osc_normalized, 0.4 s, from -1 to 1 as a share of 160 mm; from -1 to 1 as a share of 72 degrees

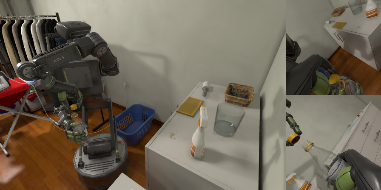R 425 59 45, 33 94 9, 94 -34 10, 25, tips 16 26 123, 21 70 124, 4 62 124, -13 64 121, -28 69 109. L 428 46 198, 0 1 -100, 48 -88 -1, 22, tips 11 -27 124, 19 -64 125, 3 -65 126, -10 -43 56, -22 -42 51. Camera 1033 276 562, -86 13 -49, 17 99 -3

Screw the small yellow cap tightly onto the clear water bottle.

[0.001, -0.001, 0.000, 0.000, 0.000, 0.000, 0.79, 0.000, 0.000, 0.000, 0.000, 0.000, 0.000, 0.000, 0.000, 0.000, 0.000, 0.000, 0.000, 0.000, 0.000, 0.000, 0.001, -0.060, -0.012, -0.002, -0.001, 0.014, 0.86, 0.000, 0.000, 0.000, 0.000, 0.000, 0.000, 0.002, 0.004, -0.006, 0.000, 0.000, 0.000, 0.000, 0.000, 0.000]
